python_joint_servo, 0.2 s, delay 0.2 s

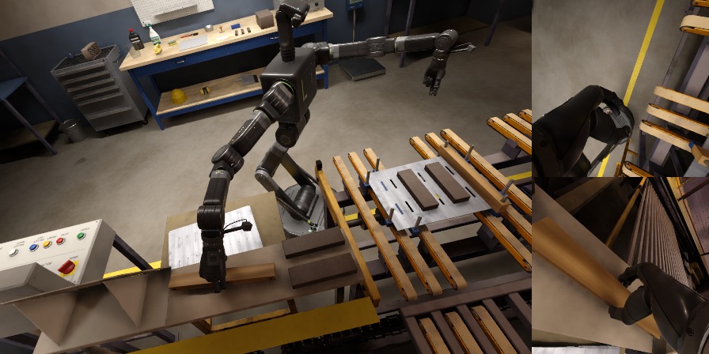R joints 128 111 -99 51 52 -71 -3, 74 -897 274, -23 0 -97, 45 -89 -10, 40, tips 16 19 124, 23 74 125, 7 74 125, -10 41 59, -21 40 54. L joints 85 27 -66 48 76 -103 108, 605 234 311, -3 -65 -76, 2 -76 65, 28, tips 15 -26 124, 24 -68 125, 6 -68 125, -10 -40 66, -21 -39 59. Torso joints 379. Base. Camera 491 -1105 1065, -41 58 -70, 89 41 -18
right.servo_j([2.242, 1.940, -1.727, 0.887, 0.901, -1.231, -0.054])
right.gripper.move(0.040)
right.move_thumb(0.016, 0.019, 0.124)
right.move_index(0.023, 0.074, 0.125)
right.move_middle(0.007, 0.074, 0.125)
right.move_ring(-0.010, 0.041, 0.059)
right.move_little(-0.021, 0.040, 0.054)
left.servo_j([1.477, 0.478, -1.160, 0.843, 1.329, -1.798, 1.892])
left.gripper.move(0.028)
left.move_thumb(0.015, -0.026, 0.124)
left.move_index(0.024, -0.068, 0.125)
left.move_middle(0.006, -0.068, 0.125)
left.move_ring(-0.010, -0.040, 0.066)
left.move_little(-0.021, -0.039, 0.059)
torso.move(0.379)
base.move(0.000, 0.000, 0.000)

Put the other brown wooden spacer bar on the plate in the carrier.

right.servo_j([2.278, 2.144, -1.702, 1.216, 0.787, -1.105, 0.048])
right.gripper.move(0.026)
right.move_thumb(0.017, 0.040, 0.119)
right.move_index(0.022, 0.064, 0.123)
right.move_middle(0.006, 0.062, 0.122)
right.move_ring(-0.010, 0.042, 0.057)
right.move_little(-0.021, 0.041, 0.052)
left.move_index(0.024, -0.069, 0.125)
